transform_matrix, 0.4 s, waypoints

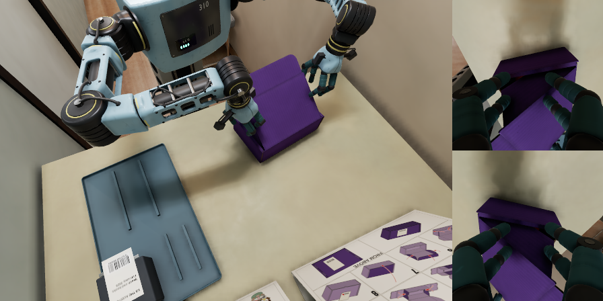R 418 -40 135, -3 22 -97, -99 -16 0, 44, tips 19 -30 131, 19 31 131, -19 32 131, -19 -30 130. L 442 224 136, -6 -21 -98, 95 -32 1, 45, tips 19 31 131, 19 -31 131, -19 -33 131, -19 30 131. Base. Camera 716 -313 706, -40 26 -88, 60 80 -3
right matrix: 0.154 -0.988 -0.031 0.418 -0.962 -0.157 0.222 -0.040 -0.224 -0.005 -0.975 0.135; gripper: 0.044; thumb: 0.019 -0.030 0.131; index: 0.019 0.031 0.131; middle: -0.019 0.032 0.131; ring: -0.019 -0.030 0.130
left matrix: 0.315 0.947 -0.063 0.442 0.923 -0.322 -0.210 0.224 -0.219 0.008 -0.976 0.136; gripper: 0.045; thumb: 0.019 0.031 0.131; index: 0.019 -0.031 0.131; middle: -0.019 -0.033 0.131; ring: -0.019 0.030 0.131
base: 0.000 0.000 0.000

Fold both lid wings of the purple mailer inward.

right matrix: 0.151 -0.988 -0.039 0.412 -0.963 -0.156 0.219 -0.040 -0.222 0.004 -0.975 0.123; index: 0.019 0.030 0.131; middle: -0.019 0.029 0.130; ring: -0.019 -0.029 0.131
left matrix: 0.312 0.947 -0.071 0.436 0.924 -0.320 -0.209 0.225 -0.221 0.000 -0.975 0.124; thumb: 0.019 0.030 0.131; index: 0.019 -0.030 0.131; middle: -0.019 -0.029 0.131; ring: -0.019 0.029 0.131
